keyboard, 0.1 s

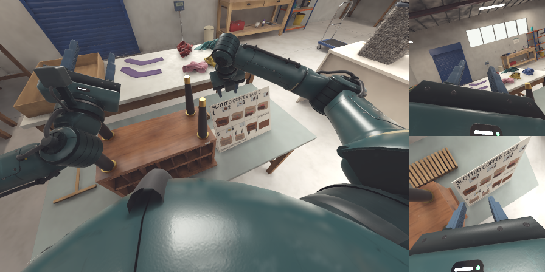R 96 336 492, 19 89 42, 96 -25 11, 52. L -239 128 323, -10 -33 94, 84 48 25, 52. Base. Head -17 52. Camera 746, 0 79 61, 100 0 0

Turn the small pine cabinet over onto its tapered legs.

R> d5 f2 s10 i3 q3 l2 L> d13 f20 s2 k1 q1 j3
